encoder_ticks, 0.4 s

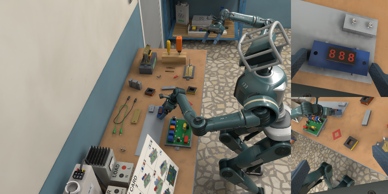R joints 56 116 -37 108 -26 74 -31, 331 -383 301, 42 67 -61, 62 -71 -34, 110. L joints 79 15 -87 82 -131 76 70, 601 23 18, 55 -1 -84, -1 -100 0, 109. Torso joints 249. Base. Camera 301 1310 1357, 22 -71 -67, -97 -20 -11
2680,3371,1628,3282,1751,2894,1698,110,2948,2222,1056,2978,553,2908,2847,109,249,0,0,2048

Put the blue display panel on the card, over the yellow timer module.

2679,3371,1629,3281,1751,2894,1698,110,2953,2222,1052,2978,557,2906,2849,68,249,0,0,2048
